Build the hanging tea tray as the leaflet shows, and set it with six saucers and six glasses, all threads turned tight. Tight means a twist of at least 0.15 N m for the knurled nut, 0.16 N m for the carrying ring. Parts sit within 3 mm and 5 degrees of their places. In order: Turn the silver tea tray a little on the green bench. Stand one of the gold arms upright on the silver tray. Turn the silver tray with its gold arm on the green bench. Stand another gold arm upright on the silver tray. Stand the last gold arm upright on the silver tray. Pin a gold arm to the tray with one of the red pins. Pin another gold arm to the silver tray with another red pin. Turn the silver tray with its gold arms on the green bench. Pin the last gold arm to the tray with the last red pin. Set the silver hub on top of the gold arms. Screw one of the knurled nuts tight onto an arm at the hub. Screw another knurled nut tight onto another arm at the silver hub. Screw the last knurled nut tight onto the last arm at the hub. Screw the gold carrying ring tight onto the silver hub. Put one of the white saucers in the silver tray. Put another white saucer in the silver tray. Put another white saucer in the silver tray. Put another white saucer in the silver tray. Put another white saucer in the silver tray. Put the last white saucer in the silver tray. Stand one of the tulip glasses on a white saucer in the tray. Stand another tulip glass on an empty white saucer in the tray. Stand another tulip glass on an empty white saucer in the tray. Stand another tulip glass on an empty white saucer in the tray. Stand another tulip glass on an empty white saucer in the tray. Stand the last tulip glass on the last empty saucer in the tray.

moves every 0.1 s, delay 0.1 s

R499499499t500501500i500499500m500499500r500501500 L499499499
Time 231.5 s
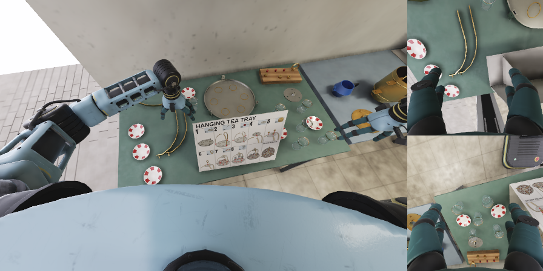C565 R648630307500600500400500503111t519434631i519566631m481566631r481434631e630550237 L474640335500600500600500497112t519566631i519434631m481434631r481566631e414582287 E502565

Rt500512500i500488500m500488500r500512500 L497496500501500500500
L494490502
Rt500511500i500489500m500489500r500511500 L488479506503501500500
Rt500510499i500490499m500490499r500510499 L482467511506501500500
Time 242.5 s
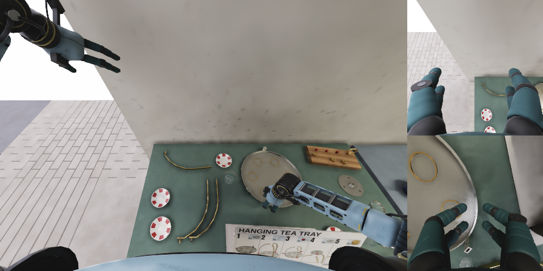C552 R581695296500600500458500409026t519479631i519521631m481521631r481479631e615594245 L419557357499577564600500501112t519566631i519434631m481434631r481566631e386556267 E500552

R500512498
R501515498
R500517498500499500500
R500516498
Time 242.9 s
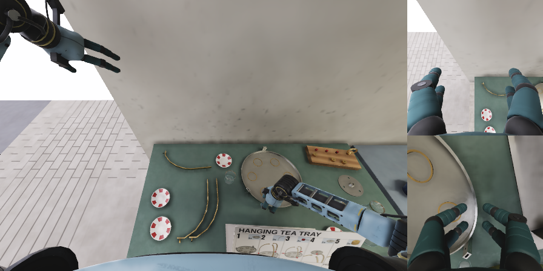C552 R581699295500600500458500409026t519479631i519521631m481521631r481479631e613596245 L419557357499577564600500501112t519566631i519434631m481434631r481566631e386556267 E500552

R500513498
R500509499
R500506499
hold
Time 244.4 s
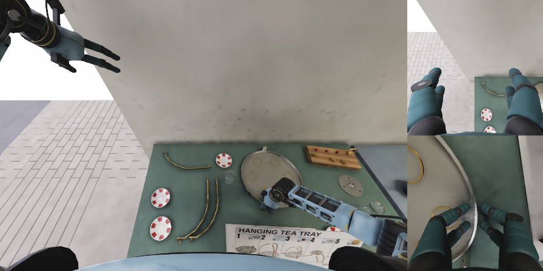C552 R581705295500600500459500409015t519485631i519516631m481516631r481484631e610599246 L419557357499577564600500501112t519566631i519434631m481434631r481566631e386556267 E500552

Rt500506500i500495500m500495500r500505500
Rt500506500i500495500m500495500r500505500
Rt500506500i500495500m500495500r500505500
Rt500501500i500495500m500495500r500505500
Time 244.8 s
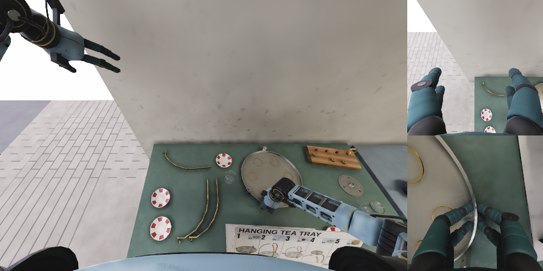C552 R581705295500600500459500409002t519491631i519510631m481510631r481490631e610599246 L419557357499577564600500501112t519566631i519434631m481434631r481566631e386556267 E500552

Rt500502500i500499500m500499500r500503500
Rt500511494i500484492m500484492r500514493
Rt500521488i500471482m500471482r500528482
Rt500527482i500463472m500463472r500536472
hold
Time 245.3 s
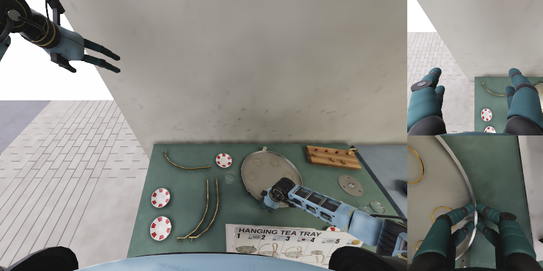C552 R581705295500600500459500409000t519493631i519508631m481508631r481493631e610599246 L419557357499577564600500501112t519566631i519434631m481434631r481566631e386556267 E500552

Rt500525484r500534474
R500500499500501501500
R498500500500502501500
R496500501500503500500
R493500503500505500500
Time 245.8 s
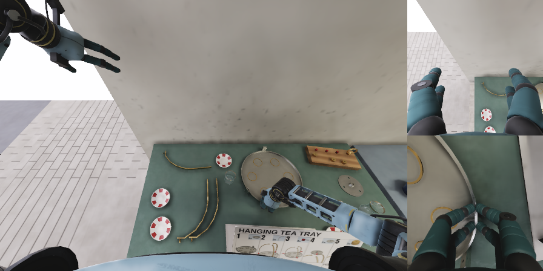C552 R581705295500600500459500409000t518494630i519507631m481507631r481494630e610599246 L419557357499577564600500501112t519566631i519434631m481434631r481566631e385556266 E500552

R491500505500507500500
R488500508500510500500
R485500511501512500500
R482500514501514500500
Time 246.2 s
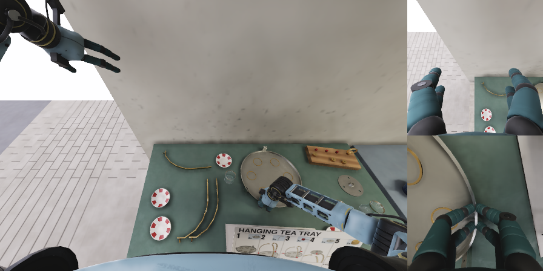C552 R579705296500600499454499411000t518494630i519507631m481508631r481495630e608600247 L419557357499577564600500501112t519566631i519434631m481434631r481566631e385556267 E500552

R480500517501516500500
R478500520500517500500
R477500522500518500500
R477500525500518501500i500466473r500532475
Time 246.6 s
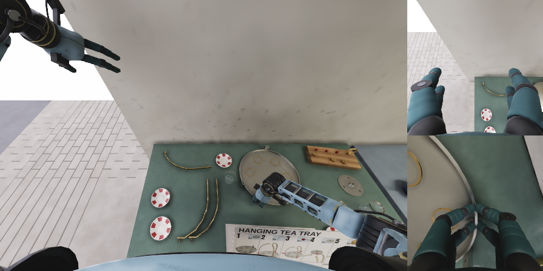C552 R572705302500600500440500420000t518493631i519506631m481508631r481495630e604603250 L419557357499577564600500501112t519566631i519434631m481434631r481566631e386556267 E500552

R479500526501518501500
R481500527501517500500
R484500526501515500500
R486500524501513500500
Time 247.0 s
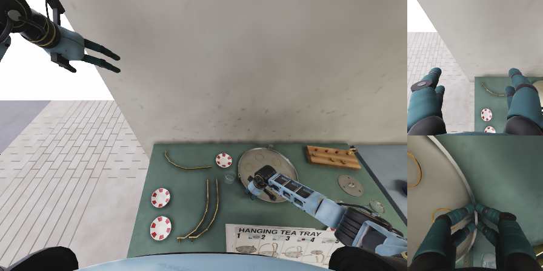C552 R566705309500600500428499431000t518493631i519506630m481508631r481495630e596607255 L419557357499577564600500501112t519566631i519434631m481434631r481566631e386556267 E500552

R489500520500511500500
R492500517500509500500
R494500514500508500500
R496500511501506500500
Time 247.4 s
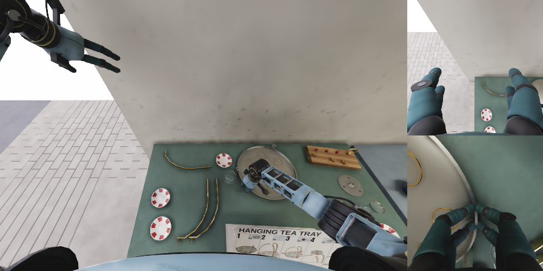C552 R561705317500600499418500442000t518494630i519507630m481508631r481495630e590608260 L419557357499577564600500501112t519566631i519434631m481434631r481566631e386556267 E500552

R497500508
R499500505501503500500
hold
hold
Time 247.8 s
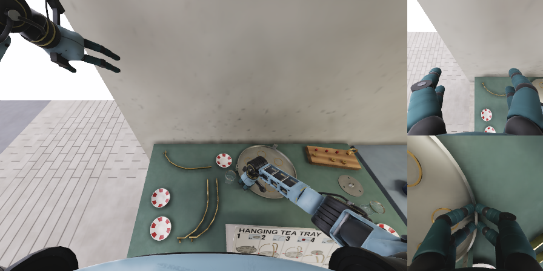C552 R560705320500600500416500446000t518494630i519507630m481508631r481495630e587608261 L419557357499577564600500501112t519566631i519434631m481434631r481566631e386556267 E500552

hold
Rt501525485m500463472r500532476
hold
Rt500513493i500481489m500479488r500518490
Rt499500500i500499500m500501500r500500499
Rt500498500i500502500m500502500r500498500
Rt500496500i500504500m500504500r500496500
Rt500490500i500509500m500509500r500490500
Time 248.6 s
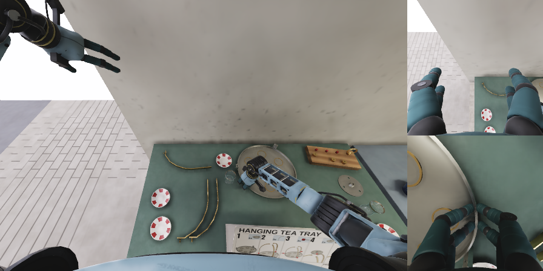C552 R560705320500600500415500447001t518492631i519509631m481511631r481493630e587608262 L419557357500577564600500501112t519566631i519434631m481434631r481566631e386556267 E500552

Rt500489500i500510499m500509499r500489500
Rt501489501i500507500m500506500
Rt501492501m500502500r500495501
Rt501494500
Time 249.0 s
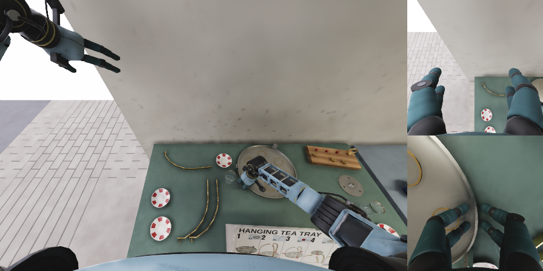C552 R560705320500600500415500447020t518481631i519518631m481519631r481483630e587608261 L419557357500577564600500501112t519566631i519434631m481434631r481566631e386556266 E500552

Rt500496500m500499500
Rt500498500i500498500m500497499r500502500
Rt500509498i500488496m500488496r500511496
Rt500518495i500477490m500477490r500522490
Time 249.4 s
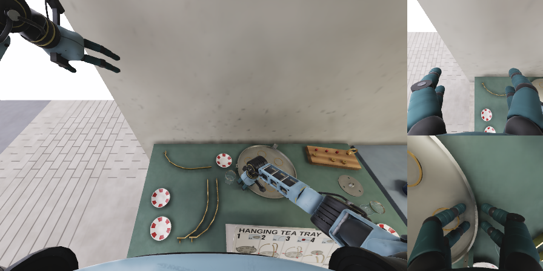C552 R560705320500600500415500447024t519477631i519517631m481517631r481483631e587608261 L419557357499577564600500501112t519566631i519434631m481434631r481566631e386556266 E500552

Rt500523490i500470483m500470483r500530483
R501498499t500497502i500509503m500508503r500491503
R501495499t500490504i500515505m500513504r500487505
R501491499t500489505i500517505m500515504r500485505
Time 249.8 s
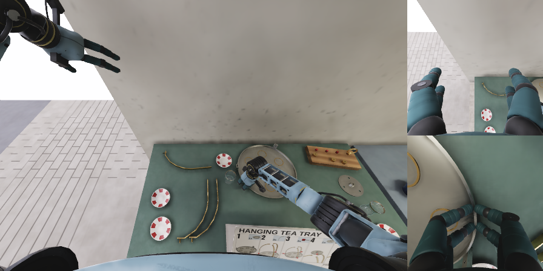C552 R560705320500600500415500447003t519488628i519508628m481510629r481491628e587608261 L419557357500577564600500501112t519566631i519434631m481434631r481566631e386556266 E500552

R500486499t500495502i500510503m500509502r500491503
R500481500t499500500i500502500m500502500r500498500
R501474500i500498500m500498500
R501469500r500502499
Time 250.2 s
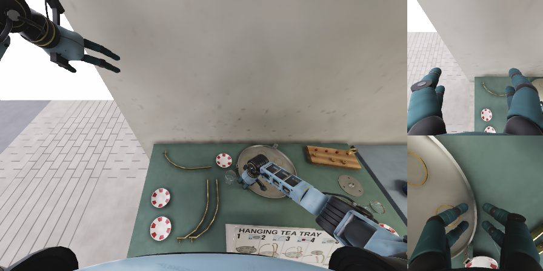C552 R560700320500600500415500447023t519481631i519520631m481520631r481480632e590608261 L419557357500577564600500501112t519566631i519434631m481434631r481566631e386556266 E500552

R503465502t500501500
R506463507
R511460516
R517456525
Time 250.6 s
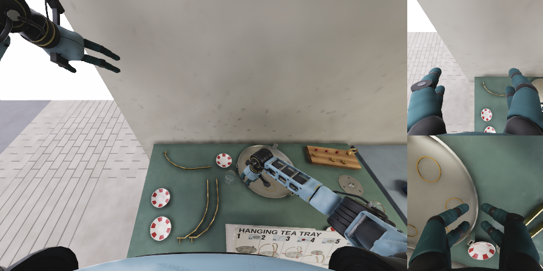C552 R561689322500600501415500447020t518482631i519518631m481518631r481482631e595605260 L419557357500577564600500501112t519566631i519434631m481434631r481566631e386556266 E500552

R523453535
R527450541
R530449546
R531448547
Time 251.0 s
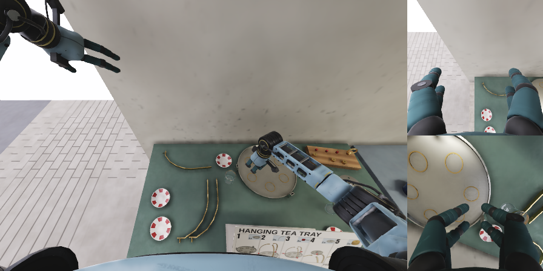C552 R568674333500600500415500447020t518482631i519518631m481518631r481482631e599600264 L419557357499577564600500501112t519566631i519434631m481434631r481566631e386556266 E500552

R528452543
R525457538
R519467529
R514476520
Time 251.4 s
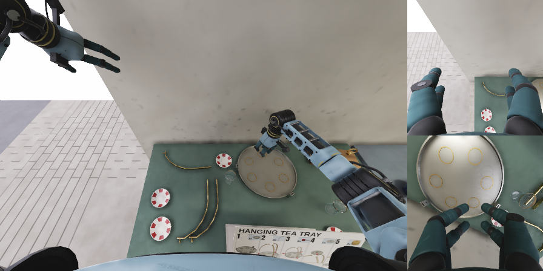C552 R577659347500600500415500447020t518482631i519518631m481518631r481482631e598593273 L419557357499577564600500501112t519566631i519434631m481434631r481566631e386556266 E500552

R508486511
hold
hold
hold
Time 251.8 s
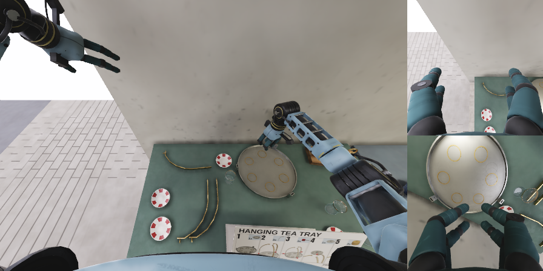C552 R579655351500600500415500447020t518482631i519518631m481518631r481482631e596590277 L419557357499577564600500501112t519566631i519434631m481434631r481566631e386556266 E500552

hold
Re501495503
R500499499500499500500e504490505
Re507485506
Re507483507
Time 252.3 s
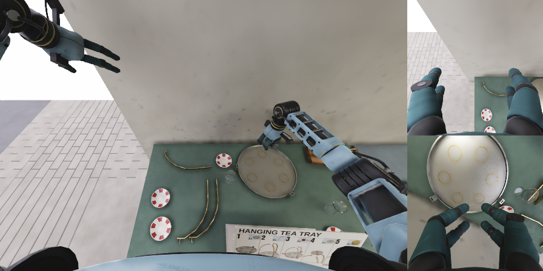C552 R579654352500600500415500447020t518482631i519518631m481518631r481482631e597588277 L419557357499577564600500501112t519566631i519434631m481434631r481566631e386556266 E500552

hold
hold
hold
R501500498
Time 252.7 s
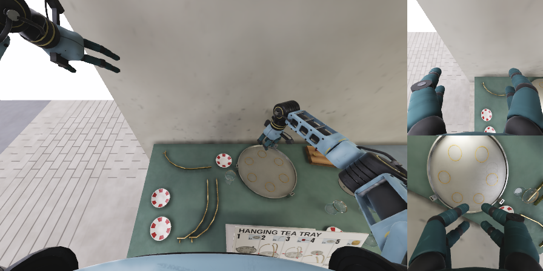C552 R579654352500600500415500447020t518482631i519518631m481518631r481482631e599584279 L419557357499577564600500501112t519566631i519434631m481434631r481566631e385556266 E500552

hold
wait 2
R499495497502499504500t500499500i500501500m500501500r500499500
R498490496503497509500
R496482492507494517500e523495483
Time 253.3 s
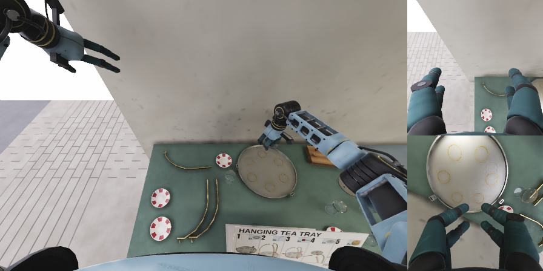C552 R579654351498600501416499446020t518482631i519519631m481519631r481481631e600584278 L419557357499577564600500501112t519566631i519434631m481434631r481566631e386556266 E500552

R494474489510491524500
R490466484514489532500
R486460481517489538500
R482457477519492542500
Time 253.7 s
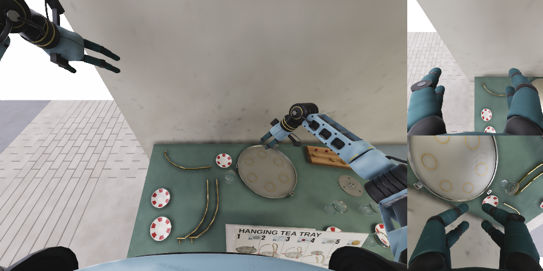C552 R577648349476597508422486439022t518481631i519519632m481519631r481481631e609583270 L419558357500577564600500501112t519566631i519434631m481434631r481566631e385556266 E500552

R479458474520497544500
R475460471520504544500
R471464468518511543500
R467471464515519539500
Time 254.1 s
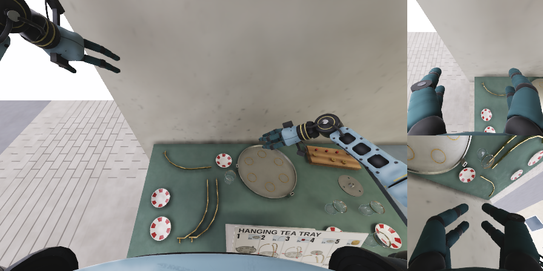C552 R569634342435572524437467430022t518481631i519519631m481519631r481481631e620581254 L419558357500577564600500501112t519566631i519434631m481434631r481566631e385556266 E500552

R463479461510526534500
R461490460503531526500
R461499460497533518500
R463508462491532510500
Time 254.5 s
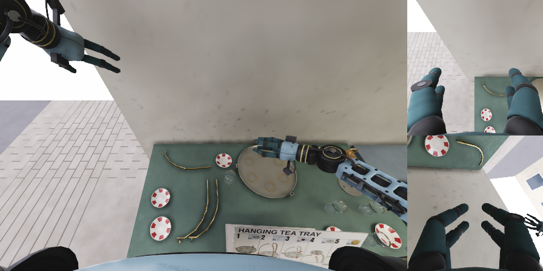C552 R555626329424537554435449443022t518481631i519519631m481519631r481481631e625578236 L419557357500577564600500501112t519566631i519434631m481434631r481566631e385556267 E500552

R465513465488529505500
R469519469484525499500e503491516
R472526471481522494500e497506521
R473538470476519488500e489525522
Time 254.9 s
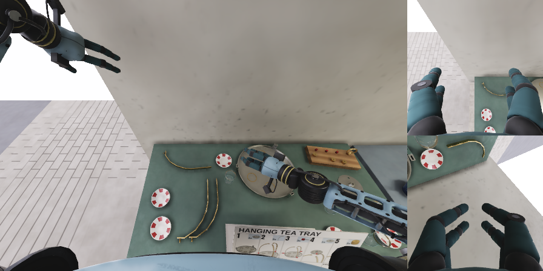C552 R546629321440540570425440470022t518481631i519519632m481519631r481481631e627574233 L419558357499577564600500501112t519566631i519434631m481434631r481566631e386556267 E500552

R470547467471516484500
R466555465466512480500
R464560465463508478500
R464565467462503478500
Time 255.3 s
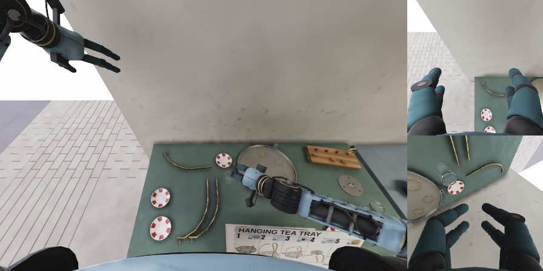C552 R536646310466570562413451507022t518481631i519519632m481519631r481481631e621585240 L419557357499577564600500501112t519566631i519434631m481434631r481566631e385556267 E500552

R466567470462500478500
R469569473464497479500
R472569476466495481500
R477566480471494485500
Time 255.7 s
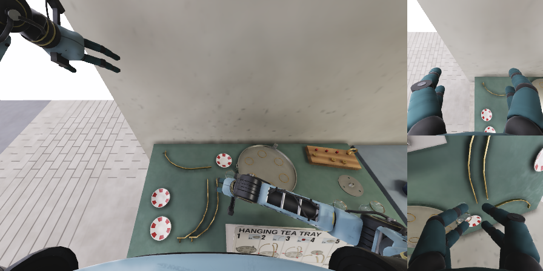C552 R526669300487595528404480521022t518481631i519519632m481519631r481481631e604603250 L419557357499577564600500501112t519566631i519434631m481434631r481566631e386556267 E500552

R483561484477494489500
R489551489485496493500
R494541493491497495500
R498529496
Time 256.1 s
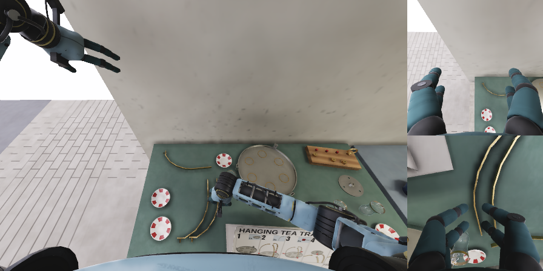C552 R520689294499600503402498518022t518481631i519519632m481519631r481481631e587611257 L419557357499577564600500501112t519566631i519434631m481434631r481566631e386556266 E500552

R500519498
hold
R501504499
hold
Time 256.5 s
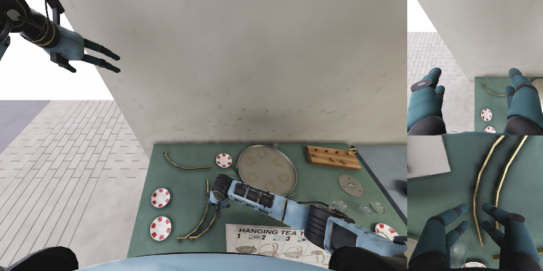C552 R520695294500600500401500517022t518481631i519519632m481519631r481481631e581613257 L419557357499577564600500501112t519566631i519434631m481434631r481566631e386556267 E500552

hold
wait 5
R501502499
R502505499
R502510498
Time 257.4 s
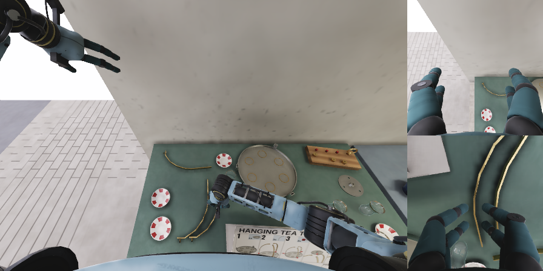C552 R520696294500600500401500517022t518481631i519519632m481519631r481481631e581613257 L419557357500577564600500501112t519566631i519434631m481434631r481566631e386556267 E500552

R502513498
R501516498
R501518498499500501500
R501517498
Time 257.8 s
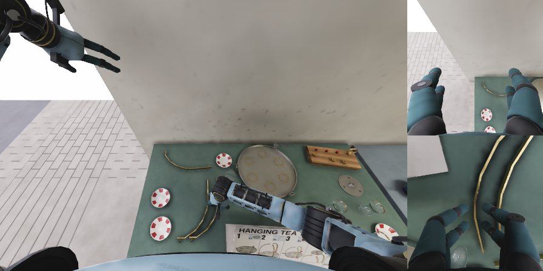C552 R520700294500600500401500517022t518481631i519519632m481519631r481481631e580613257 L419557357500577564600500501112t519566631i519434631m481434631r481566631e386556267 E500552

R501514499
R501510499
R501507499
hold
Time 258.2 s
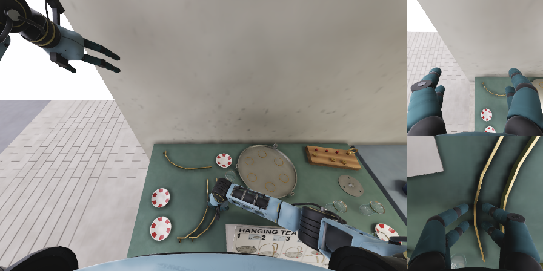C552 R520705293500600499401500517022t518481631i519519632m481519631r481481631e578614257 L419557357500577564600500501112t519566631i519434631m481434631r481566631e386556266 E500552

R501502499501500500500
hold
hold
hold
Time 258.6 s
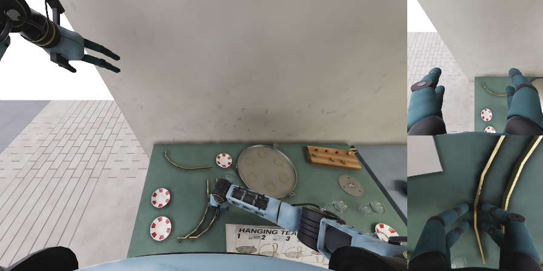C552 R520705294500600500401500517022t518481631i519519632m481519631r481481631e577614257 L419557357500577564600500501112t519566631i519434631m481434631r481566631e386556267 E500552

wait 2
Rt500505500i500494500m500494500r500505500
hold
Rt500505500i500494500
Rt500505500i500494500m500494500r500505500
Rt500505500i500494500m500494500r500505500
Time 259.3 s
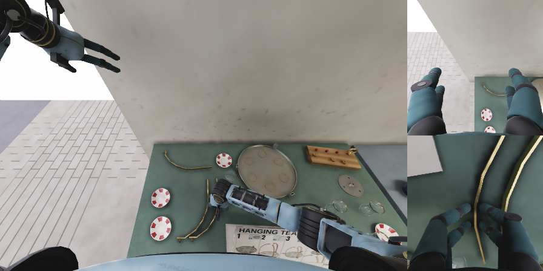C552 R520705293500600500401500517012t518486631i519514632m481514631r481485631e577614257 L419557357500577564600500501112t519566631i519434631m481434631r481566631e386556267 E500552

Rt500505500i500494500m500494500
Rt500505500i500494500m500494500r500505500
Rt500505500i500494500m500494500r500505500
Rt500500499i500499499m500499499
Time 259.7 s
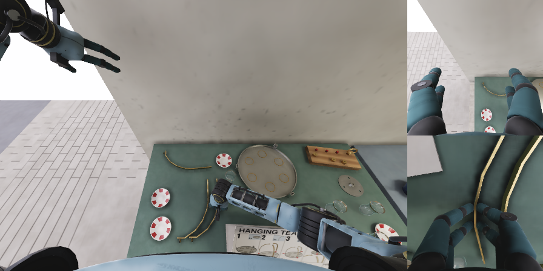C552 R520705293500600500401500517001t518491631i519509632m481509632r481490631e577614257 L419557357500577564600500501112t519566631i519434631m481434631r481566631e386556267 E500552

R501500499t500506497i500490496m500491496r500507497
Rt500516491i500476486m500476486r500521488
Rt500524486i500464475m500465475r500533477
Rt500526483i500462470m500463471r500535473
Rt500525484i500463471
Rm500464472r500534474
R500496499
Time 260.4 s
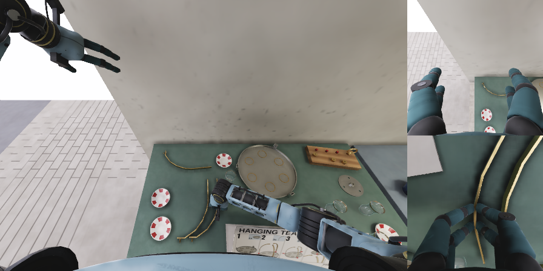C552 R520705293500600500401500517000t518493630i519506631m481506631r481493630e577614257 L419557357500577564600500501112t519566631i519434631m481434631r481566631e386556266 E500552

R500492499
R500486499
R500480499
R501473499
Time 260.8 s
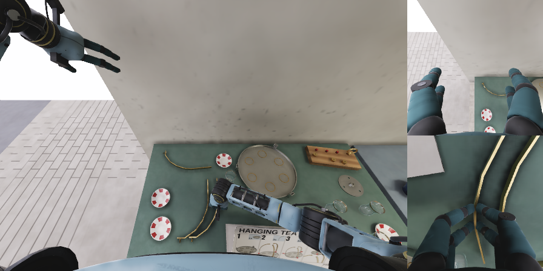C552 R520703293500600500401500517000t518493630i519507631m481506631r481493630e578614256 L419557357500577564600500501112t519566631i519434631m481434631r481566631e386556266 E500552

R500468499
R501466499
R500465499
R501465499
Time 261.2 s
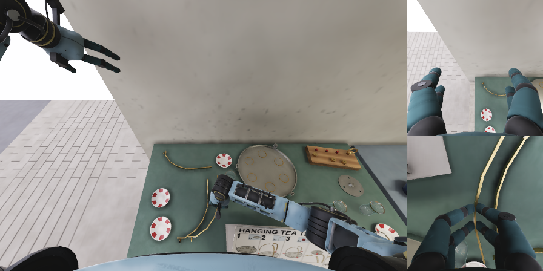C552 R520694293500600500401500517000t518493630i519507631m481506631r481493630e582613257 L419557357500577564600500501112t519566631i519434631m481434631r481566631e386556266 E500552

R501464500e511492507
R503460501
R505456504
R509448508
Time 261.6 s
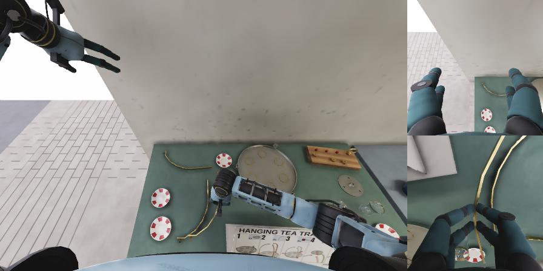C552 R520681293500600500401500517000t518493630i519507631m481506631r481493630e586611258 L419558357500577564600500501112t519566631i519434631m481434631r481566631e386556266 E500552

R513441512
R516435515t501524486
R519431518
R520428519
